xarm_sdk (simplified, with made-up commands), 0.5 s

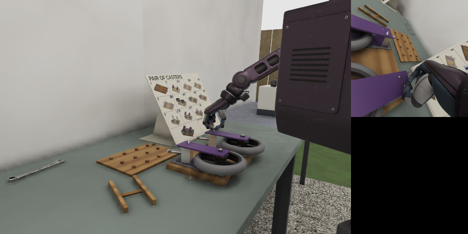R 502 -46 78, 0 -1 -100, 39 92 0, 4, tips 15 26 91, 15 47 92, 5 38 53, -8 36 47, -18 35 43. Base. Camera -223 436 307, 89 -41 -21, -41 -91 1
arm.set_servo_cartesian([502.1, -46.4, 77.5, -179.8, 0.3, 157.1])
arm.set_gripper_position(40)
arm.move_thumb(14.6, 25.9, 90.8)
arm.move_index(15.3, 46.9, 92.2)
arm.move_middle(5.2, 37.7, 53.0)
arm.move_ring(-8.4, 36.5, 47.2)
arm.move_little(-18.4, 34.6, 43.1)
base.move(0.0, 0.0, 0.0)

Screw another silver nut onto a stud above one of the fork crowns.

arm.set_servo_cartesian([501.7, -46.3, 77.0, -179.8, -0.3, 139.7])
arm.set_gripper_position(0)
arm.move_thumb(15.3, 33.8, 87.6)
arm.move_index(17.4, 38.9, 88.0)
arm.move_ring(-8.5, 36.6, 47.0)
arm.move_little(-18.2, 34.6, 43.1)
base.move(-0.1, -0.1, 0.0)
